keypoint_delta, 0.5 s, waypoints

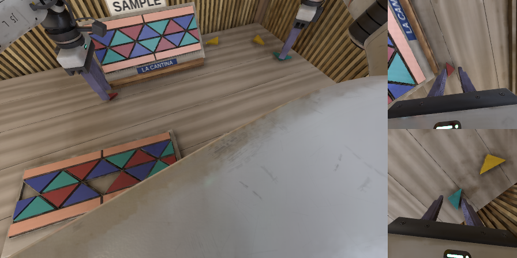R 383 377 613, -1 100 -1, 47 1 88, 58. L -302 376 377, 1 100 -1, 21 -1 -98, 38. Base. Camera 1264, 0 86 52, 100 0 0

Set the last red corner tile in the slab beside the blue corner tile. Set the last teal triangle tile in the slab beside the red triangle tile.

R500508502502500502502498502 L499509502498501502499499502
